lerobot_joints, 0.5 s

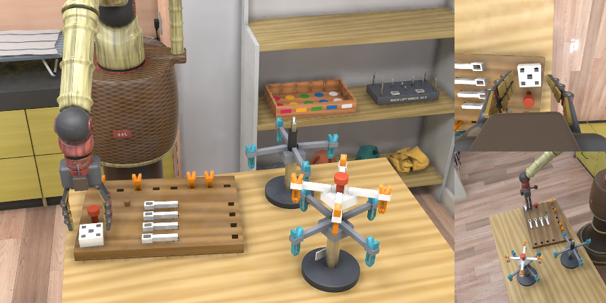R joints 2 43 24 63 0 50 -8, 756 -27 87, 0 0 -100, 10 -100 0, 78. Torso joints 276. Camera 1973 252 1059, -84 5 -54, 6 100 0
{"j1.pos": 2.3, "j2.pos": 42.7, "j3.pos": 24.2, "j4.pos": 62.7, "j5.pos": 0.2, "j6.pos": 49.9, "j7.pos": -7.9, "grip.pos": 59, "t1.pos": 275.7}

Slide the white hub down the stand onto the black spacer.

{"j1.pos": 2.1, "j2.pos": 42.8, "j3.pos": 24.3, "j4.pos": 62.7, "j5.pos": 0.1, "j6.pos": 49.5, "j7.pos": -7.8, "grip.pos": 59, "t1.pos": 275.7}
